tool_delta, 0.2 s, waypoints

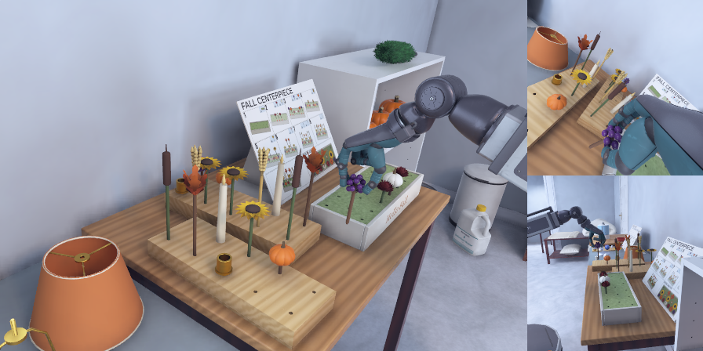R 214 365 775, -1 100 0, -78 -1 63, 31, tips 14 23 122, 24 69 123, 6 70 123, -8 30 73, -18 32 66. Base. Camera 579, 4 42 90, 100 -9 0

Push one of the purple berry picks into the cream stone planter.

R445507500500499502485t500504499i500498500m500498500r500500499l501500500 B500500500
